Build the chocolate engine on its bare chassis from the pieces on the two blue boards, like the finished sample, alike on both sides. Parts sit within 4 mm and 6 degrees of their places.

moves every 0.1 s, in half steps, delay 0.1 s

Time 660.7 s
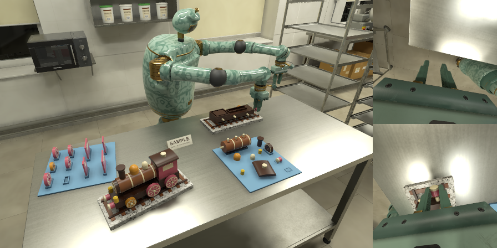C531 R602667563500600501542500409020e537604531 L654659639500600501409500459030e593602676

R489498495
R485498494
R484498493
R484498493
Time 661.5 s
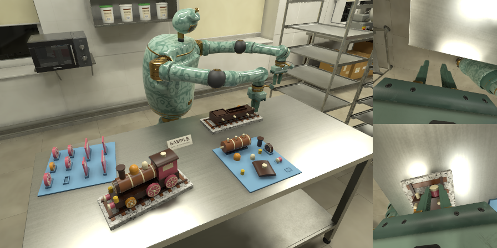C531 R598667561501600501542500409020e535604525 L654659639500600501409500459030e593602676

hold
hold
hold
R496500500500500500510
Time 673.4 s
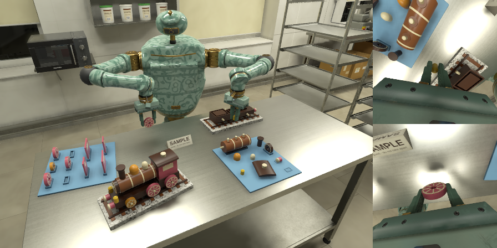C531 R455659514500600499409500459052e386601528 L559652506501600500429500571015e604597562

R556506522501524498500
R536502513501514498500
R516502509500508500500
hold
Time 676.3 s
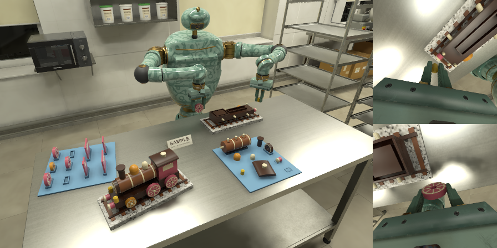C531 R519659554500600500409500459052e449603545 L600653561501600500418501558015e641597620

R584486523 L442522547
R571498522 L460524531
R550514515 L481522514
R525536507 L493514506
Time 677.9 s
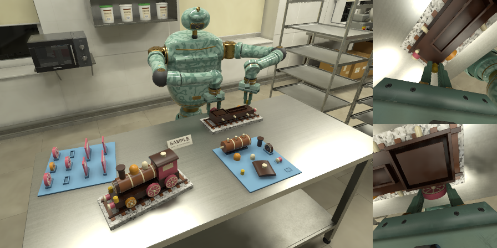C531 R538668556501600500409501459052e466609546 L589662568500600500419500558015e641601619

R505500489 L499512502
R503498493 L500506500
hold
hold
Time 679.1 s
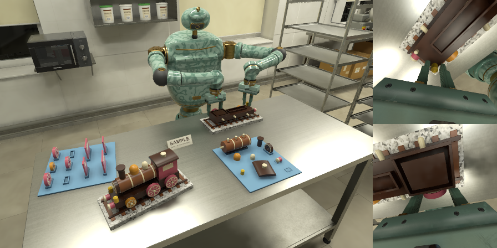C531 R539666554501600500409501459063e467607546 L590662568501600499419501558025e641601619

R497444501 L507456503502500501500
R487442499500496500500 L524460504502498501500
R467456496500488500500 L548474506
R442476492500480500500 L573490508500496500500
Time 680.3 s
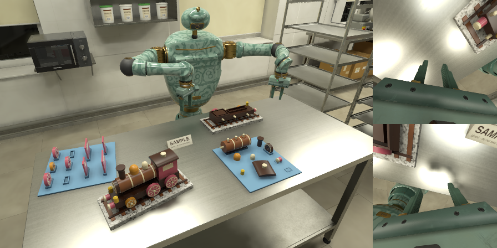C531 R492654546501600500446500416063e420595552 L639655574500600501414500550034e648601645

R391496481500460500500 L604500511498494499500
R388498482500460500500 L604502511498494499500
R387498479499460502500 L606502512501492498500
R397496481501464503500 L598502510501494498500
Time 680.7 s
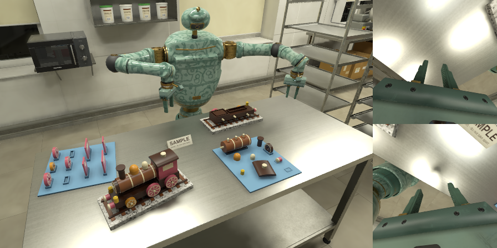C531 R469653541502600499473500404063e400594566 L662656577500600501411499546034e649602647

R409496484501468503500 L585502506499496497500
R427498488499474502500 L566500505499496497500
R449498491499484502500 L542500503
R472500494501492503500 L523500501
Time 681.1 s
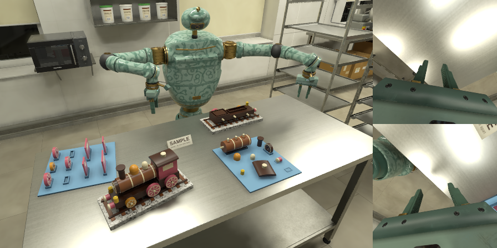C531 R454652539501600499492499400063e391595576 L676656579500600501410499544034e648602645

hold
hold
R500498500500500500500
hold
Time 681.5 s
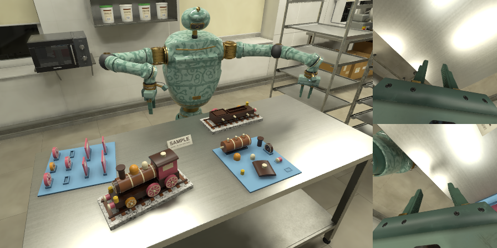C531 R453653538501600500493500400063e390595576 L677656579500600501410500544034e648602644

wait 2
R499500502 B500500499
B501500494
B504500483
B507500470
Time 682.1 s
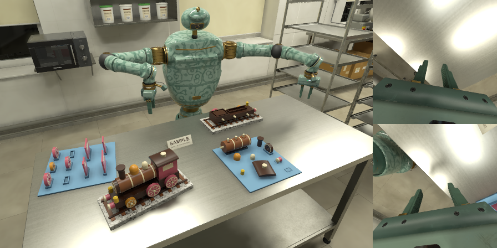C531 R450652539500600500491500400063e389595578 L676656574500600501411500546034e648602641

B509500459
B512500448
B514501439
B515501432
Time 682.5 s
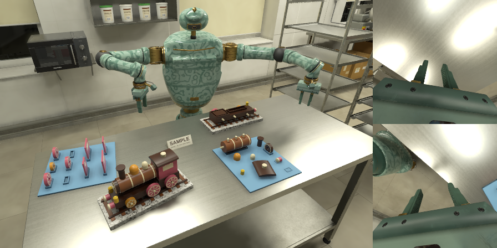C531 R434653544500600500476500403063e379595592 L662656546501600501419500558034e645602615

B517500426
B518499423
B518500421
B517500422
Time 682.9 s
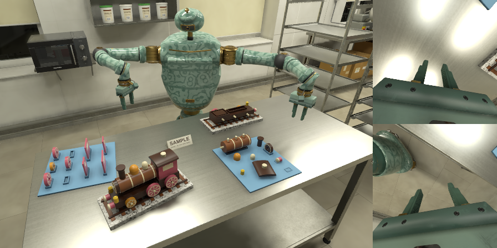C531 R411653555501600500455500411063e369595615 L634656506501600501434500575034e633602578

B516500425
B515500432
B514500438
B513500446
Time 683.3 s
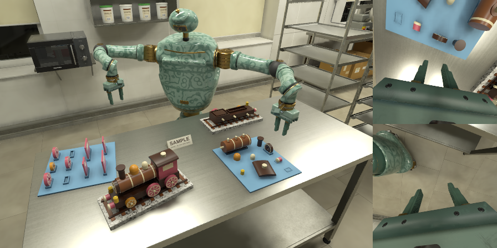C531 R393653571500600500437500422063e364595638 L601656477501600501451500587034e615602547

B510500456
B507500468
B504500480
hold
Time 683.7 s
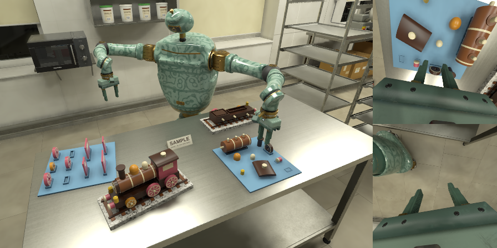C531 R386653580500600499430500429063e363595649 L583656465501600501460500592034e603602534

hold
L502500501 B500500500
L507502499
L518506495
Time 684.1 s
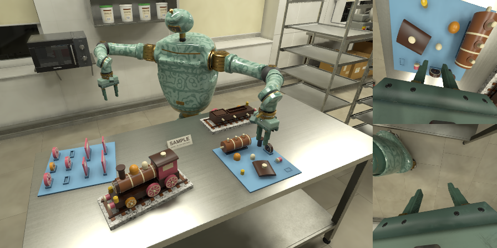C531 R385653580500600500430500429063e363595650 L583656464501600500460500592034e603603533

L534514487
L550524480500498500500
L565534476
L570542474
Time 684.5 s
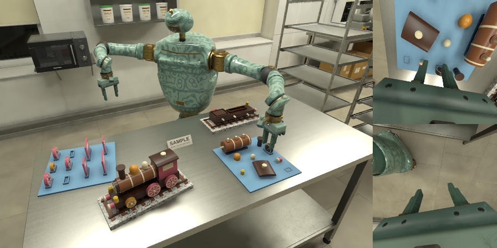C531 R385653580500600500430500429063e363595650 L593661460501600501459499591034e601604532

L559548480498498499500
L541550487
L520538494
L508524497
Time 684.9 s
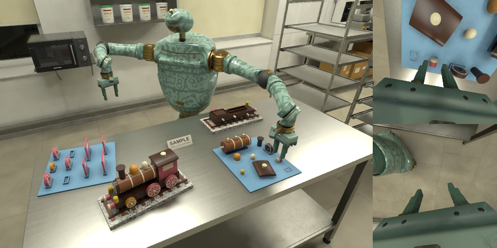C531 R386653580500600500430500429063e363595650 L602671457501600501459500591034e598608529

L503512499
hold
hold
hold
L499504502
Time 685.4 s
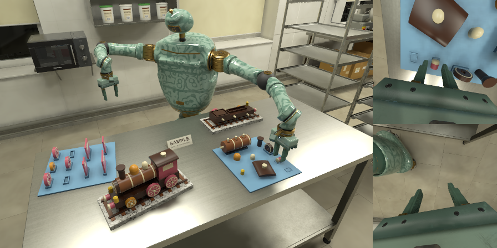C531 R385653580500600500430500429063e363595650 L602673457501600500459500591034e597609529

L499512502
L499518502
L500518500
L500512500
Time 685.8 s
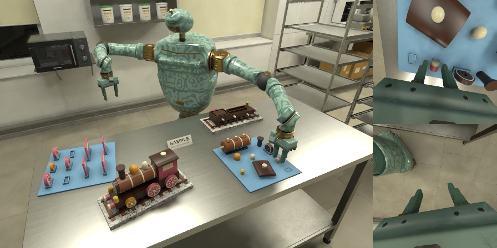C531 R386653580500600500430500429063e363595649 L602676457501600500459500591034e597610528

L499506502
L497502501
L500500500500500500481
L500500500
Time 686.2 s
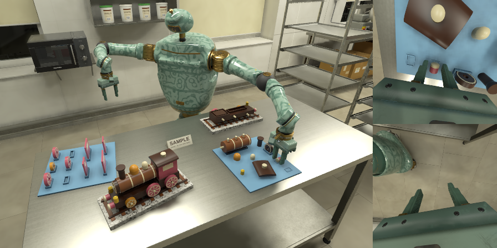C531 R385653580500600500430500429063e363595649 L602677457501600500459500591034e597610528

hold
hold
hold
hold
hold
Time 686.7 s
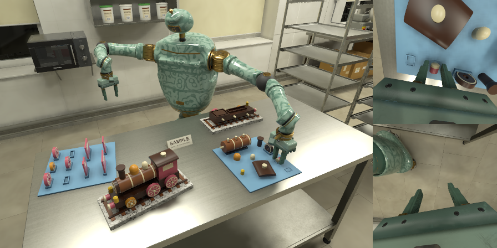C531 R385653580500600500430500429063e363595649 L602677457501600500459500591020e597610528

hold
L500496500
L500486500
L499474502
L498454504
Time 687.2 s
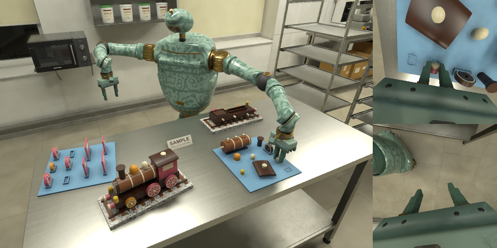C531 R385653580500600500430500429063e363595649 L602675457501600500459500591020e597609529

L495436507500496500500
L479440519502482501500
L456456535502470501500
L436464553500456500500
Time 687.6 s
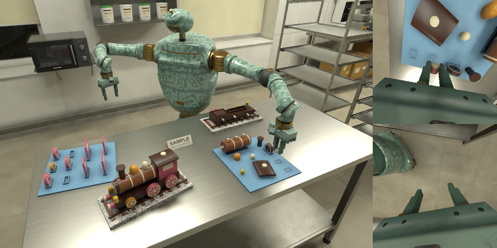C531 R385653580500600500430500429063e363595649 L597663461501600500448500585020e603605533

L422466564500446500500
L415466570502440501500
L415468570504440502500
L415472570504438502500
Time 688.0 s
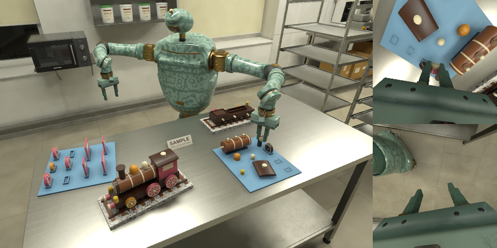C531 R385653580500600500430500429063e363595649 L580656474502600500418502557020e609603540

L416478568501440503500
L420488563501444503500
L432498555502452501500
L451504542502464501500
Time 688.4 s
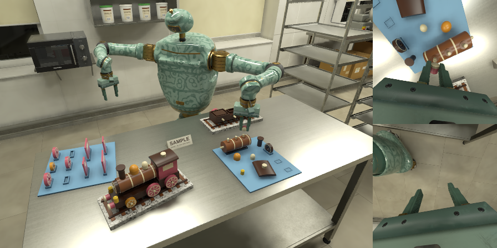C531 R385653580500600500430500429063e363595649 L563653487502600499402502520020e610602541

L469504526502478501500
L485502513
hold
L500500500
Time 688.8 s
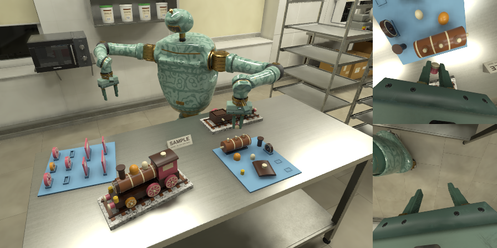C531 R385653580500600500430500429063e363595649 L559654490501600500401501510020e610602541

hold
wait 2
B500500502
B501498508
B501497517
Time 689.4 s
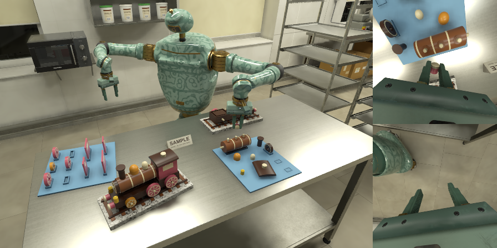C531 R386653579500600500430500428063e363595648 L560654491501600500400501510020e611602542

B502495527
B503494536
B503492544
B503490551
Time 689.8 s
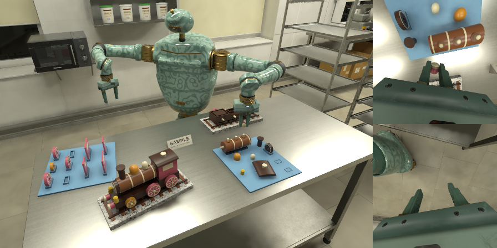C531 R389653567500600500438500422063e360595634 L572654497501600501400501500020e617602553

B504489560
B505488565
L500500500 B506487571
B506487574
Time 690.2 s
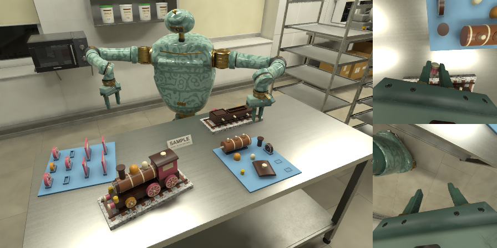C531 R399653547500600500454500411063e357595606 L592654513501600501402501480020e626602576

B506486578
B507485582
B507485582
B507485584
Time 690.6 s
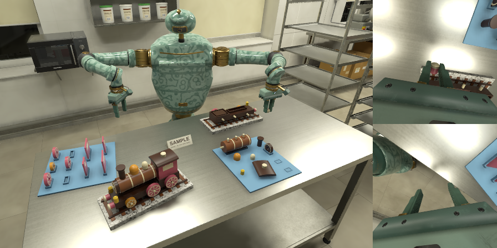C531 R417653524501600500477500403063e362595572 L613654537501600501409501457020e630602607

B506486581
B506486581
B506486577
B506486574
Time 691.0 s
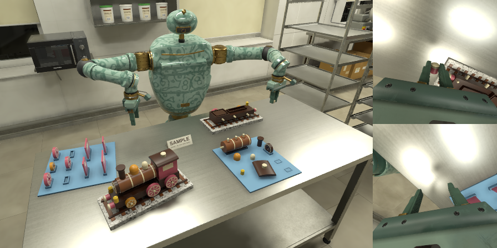C531 R440653506500600500501500400063e376595540 L627654566501600501422501437020e627602638

B506488568
B505489563
B504490556
B504491549
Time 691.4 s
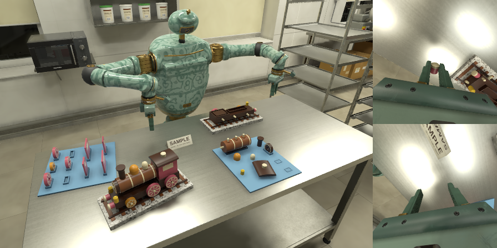C531 R461653497500600500519500402063e391595517 L633654590500600501436501424020e619602661

B503492541
B502494533
B502496523
B501498514
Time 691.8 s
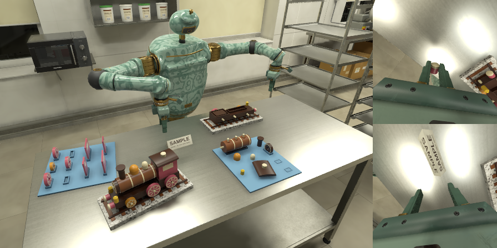C531 R473653493500600500529500404063e401595506 L634654604500600501444501417020e614602672

hold
hold
hold
hold
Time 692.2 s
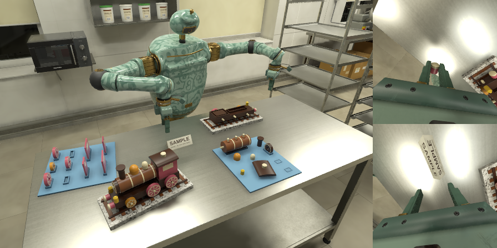C531 R474653493501600500530500405063e402595505 L634654605500600501445501417020e613602673

hold
B499499495
B497498484
B496497476
B497497480
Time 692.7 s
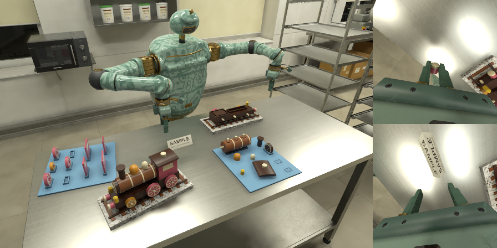C531 R469653493500600500527500404063e396595509 L633654601500600501442501419020e614602668

hold
hold
hold
hold
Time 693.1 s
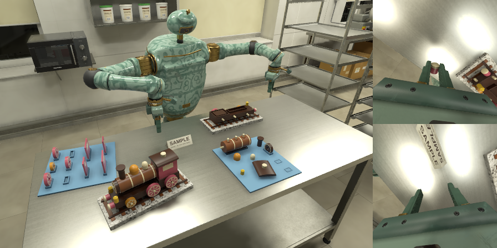C531 R465653494501600500525500403063e394595510 L631654597500600501440501420020e614602666

hold
hold
hold
R490498498500500500504
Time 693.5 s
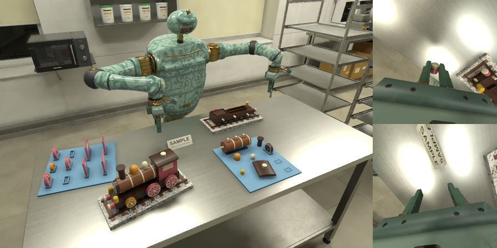C531 R465653494501600500525500403063e394595510 L631654597500600501440501420020e614602666

R476498494
R454498484
R436500476
R417500470
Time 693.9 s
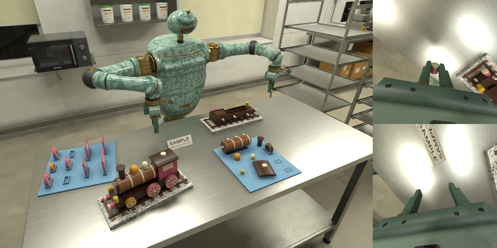C531 R458652491501600500525500403067e387597515 L631654597500600501440501420020e614602666

R405500467
R400498465
R400498463
R400498463
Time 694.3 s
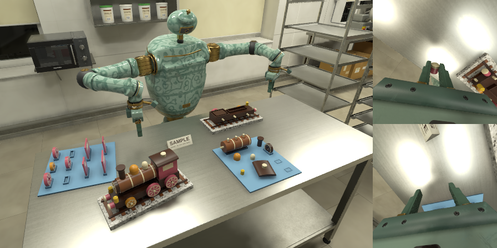C531 R438652484501600500525500403067e377602526 L631654597500600501440501420020e614602666

R397498461
R396498463
R398500464
R399500462e488510523
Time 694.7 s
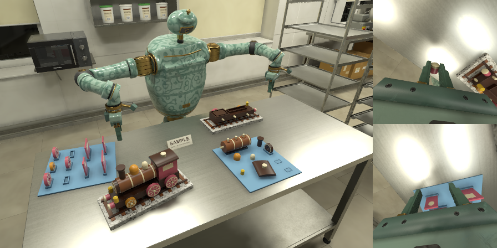C531 R417652476501600500525500403067e371604534 L631654597500600501440501420020e614602666

R397498461e494508515
R397498461e496504509
R399498462e499500502
R399498462
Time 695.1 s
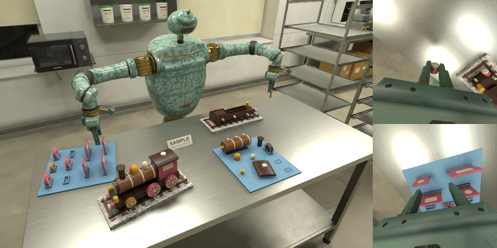C531 R395652468501600500525500403067e370605536 L631654597500600501440501420020e614602666

R401498461
R401498461
R404498465
R418504468
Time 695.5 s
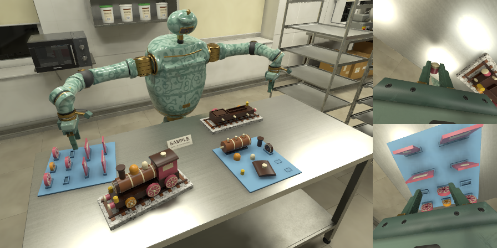C531 R374652460501600500525500403067e373603531 L631654597500600501440501420020e614602666

R437508475
R462514483
R482518492
R495512496497498501500
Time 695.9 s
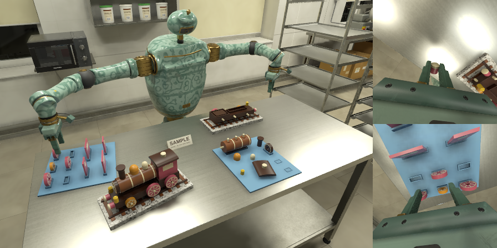C531 R362655455501600500525499403067e376602526 L631654597500600501440501420020e614602666

hold
hold
R505504498
R512512492500498500500
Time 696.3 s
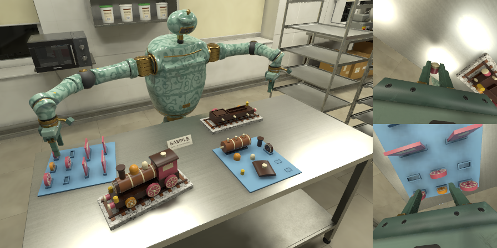C531 R362656455501600499526499403067e376602527 L631654597500600501440501420020e614602666

R518524488
R520532485500498500500
R516530489500498500500
R506522496
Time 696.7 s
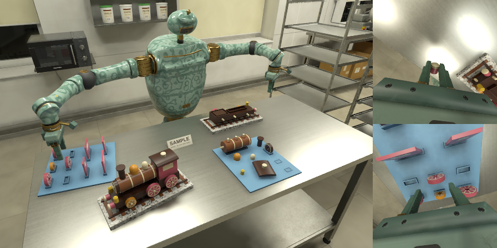C531 R366662452501600499527499404067e378603524 L631654597500600501440501420020e614602666

R502510501
hold
hold
R500498500
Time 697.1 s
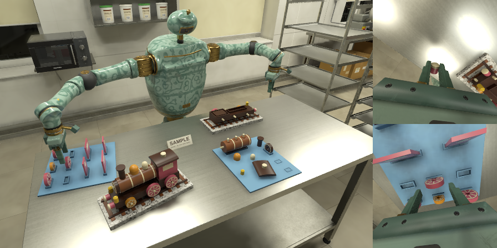C531 R367664452501600499527499404067e378603524 L631654597500600501440501420020e614602666

R500500500
R500514500
R500528500
R498540499
R500542500
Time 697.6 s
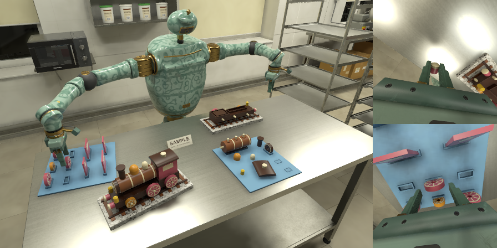C531 R367669452501600499527499404067e379604523 L631654597500600501440501420020e614602666

R499532502
R499518502
R500508500
R500502500500498500481
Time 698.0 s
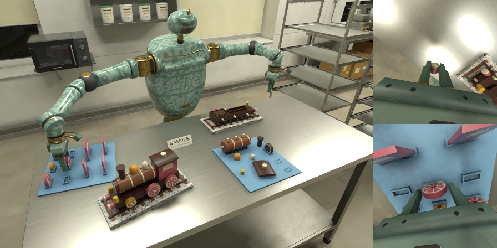C531 R367674452501600499527499404067e380605522 L631654597500600501440501420020e614602666

hold
R500498500500500500500
hold
R500496500 L500498500
R499488502 L500488500
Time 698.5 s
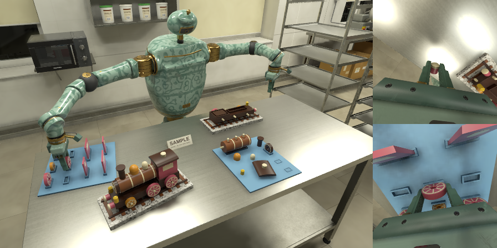C531 R367674452501600500528499404052e380605522 L631654597500600501440501420020e614602666

R499474502 L496478498500498500500
R501450503 L487474490500488500500
R507434505500502500500 L477476479500476500500
R528432516500506500500 L465480465500462500500
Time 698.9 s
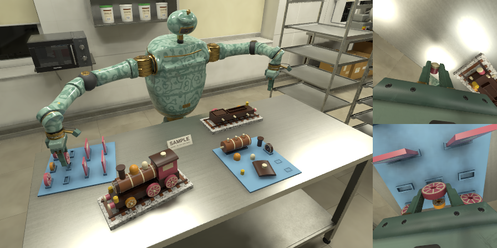C531 R367665452501600499527499404052e378603524 L629649594500600501447501415020e614601664

R550436531500512500500 L456486455500452500500
R567444542500516500500 L456492457500452500500
R581452550501518498500e474512539 L460494463500456500500e505498478
R591470557503518499500e478518534 L471496472498468499500e505492478
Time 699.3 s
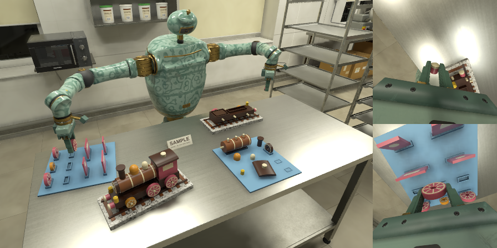C531 R380652460500600498517498402052e372604533 L620647585501600501479501402020e617600656

R598490560503520499500 L482496481500480500500
R597500562503522499500
R599500563502522496500 L498498499499498502500
R601500564502522496500
